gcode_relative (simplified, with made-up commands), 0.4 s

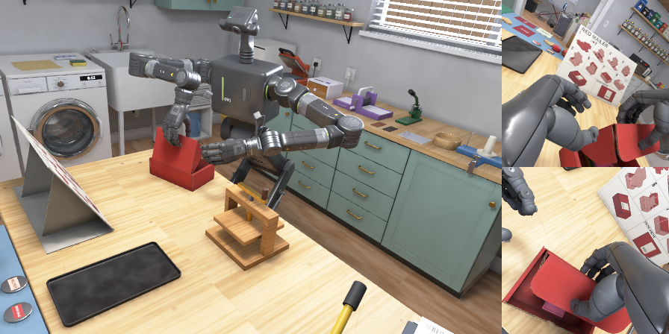R 454 19 956, -29 -1 -96, 96 3 -29, 43, tips 15 15 124, 21 73 125, 4 74 125, -13 71 121, -28 72 110. L 471 154 973, 6 -95 -31, -100 -4 -7, 31, tips 15 -24 124, 21 -69 125, 4 -70 125, -13 -70 122, -27 -73 110. Base. Camera 1421 884 1522, -77 -45 -46, -54 84 10

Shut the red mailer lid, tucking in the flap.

T1 G91 G1 X-22.8 Y0.2 Z-12.5 A0.1 B-13.2 C-0.2 S28.0
T1 M100 (thumb) 1.0 1.2 0.2
T1 M100 (index) 0.0 -1.4 0.0
T1 M100 (middle) 0.0 -1.5 -0.1
T1 M100 (little) 0.0 -0.9 0.0
T2 G91 G1 X-19.9 Y32.4 Z1.8 A0.0 B0.0 C0.0 S31.1
